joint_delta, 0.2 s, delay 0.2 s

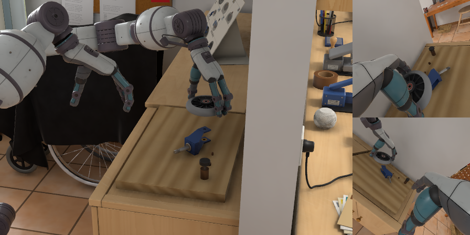R joints 138 62 -65 121 -99 98 -123, 647 -250 260, 0 0 -100, 100 0 0, 119, tips 21 -14 152, 30 130 154, 6 130 155. L joints 126 26 -70 74 84 -73 2, 916 7 148, -1 0 -100, -70 72 0, 118, tips 21 14 151, 30 -125 154, 6 -124 154. Torso joints 282. Camera 984 -1634 916, -9 89 -45, 100 10 0

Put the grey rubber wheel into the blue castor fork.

R498502499502499498500500 L465519499459474532474485t500481504i500512503m500507500 T502
